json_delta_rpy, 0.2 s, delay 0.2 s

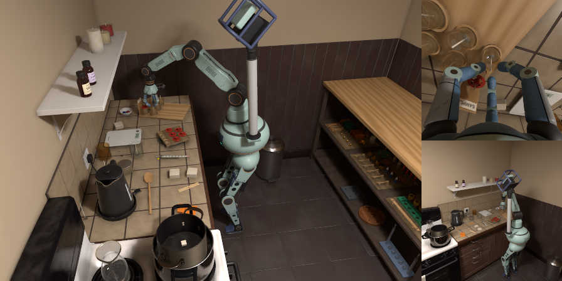R 536 -235 1012, 1 0 -100, 22 98 0, 26, tips 0 -21 146, 18 10 146, -18 10 147. Base. Camera 328 1704 2034, -8 -81 -57, -99 11 -2

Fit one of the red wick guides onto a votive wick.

{"arm": {"position": {"x": -14.9, "y": 35.3, "z": 4.3}}}
